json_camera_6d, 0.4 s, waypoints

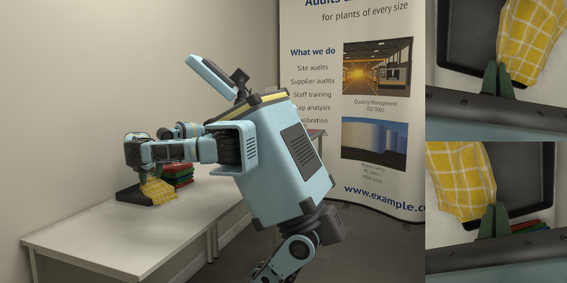R -277 170 1863, -20 96 19, -86 -26 44, 3. L -331 192 1767, -2 89 46, 85 26 -45, 3. Base. Camera 616, -4 -98 -19
{"right": {"position": [-0.277, 0.170, 1.863], "rotation": [-0.470, 0.076, -0.880, -0.860, -0.264, 0.436], "gripper": 0.003}, "left": {"position": [-0.331, 0.192, 1.767], "rotation": [0.519, -0.384, 0.763, 0.854, 0.256, -0.452], "gripper": 0.003}, "base": [0.000, 0.000, 0.000]}

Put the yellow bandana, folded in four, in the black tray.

{"right": {"position": [-0.315, 0.233, 1.898], "rotation": [-0.479, 0.135, -0.867, -0.851, -0.315, 0.421], "gripper": 0.003}, "left": {"position": [-0.366, 0.256, 1.803], "rotation": [0.527, -0.421, 0.738, 0.849, 0.301, -0.435], "gripper": 0.003}, "base": [0.000, 0.000, 0.000]}
